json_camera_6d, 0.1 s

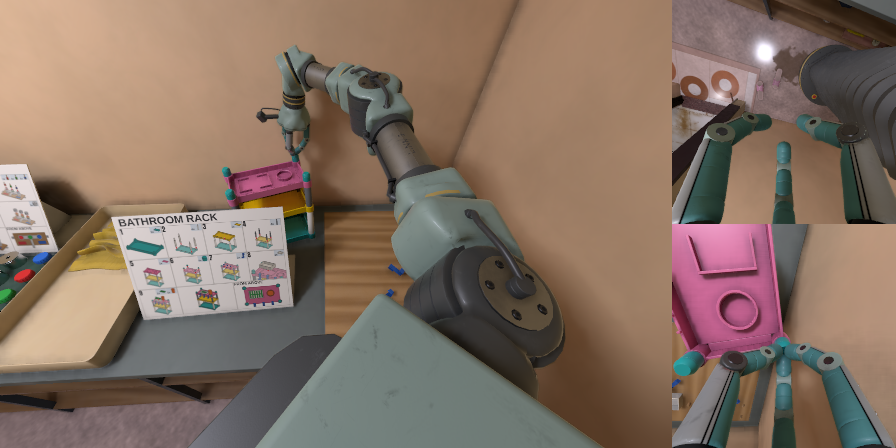R -136 -240 765, -14 59 80, 23 -76 60, 3, tips 0 -11 146, 8 5 147, -7 4 147. L -420 325 120, 0 70 72, 65 -54 53, 34, tips 0 25 146, 21 -12 147, -21 -13 147. Base. Head -49 46. Camera 675, 0 -70 -72
{"right": {"position": [-0.136, -0.240, 0.765], "rotation": [-0.964, -0.266, 0.024, 0.226, -0.764, 0.604], "gripper": 0.003, "thumb": [0.000, -0.011, 0.146], "index": [0.008, 0.005, 0.147], "middle": [-0.007, 0.004, 0.147]}, "left": {"position": [-0.420, 0.325, 0.120], "rotation": [-0.760, -0.466, 0.453, 0.650, -0.544, 0.530], "gripper": 0.034, "thumb": [0.000, 0.025, 0.146], "index": [0.021, -0.012, 0.147], "middle": [-0.021, -0.013, 0.147]}, "base": [0.000, 0.000, 0.000], "head": [-0.862, 0.797]}

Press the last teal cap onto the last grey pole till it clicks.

{"right": {"position": [-0.136, -0.240, 0.765], "rotation": [-0.964, -0.266, 0.024, 0.226, -0.764, 0.604], "gripper": 0.000, "thumb": [0.000, -0.007, 0.146], "index": [0.003, 0.002, 0.146], "middle": [-0.003, 0.002, 0.147]}, "left": {"position": [-0.420, 0.325, 0.120], "rotation": [-0.760, -0.467, 0.452, 0.650, -0.546, 0.529], "gripper": 0.034, "thumb": [0.000, 0.025, 0.147], "index": [0.022, -0.012, 0.147], "middle": [-0.022, -0.012, 0.147]}, "base": [0.000, 0.000, 0.000], "head": [-0.861, 0.797]}
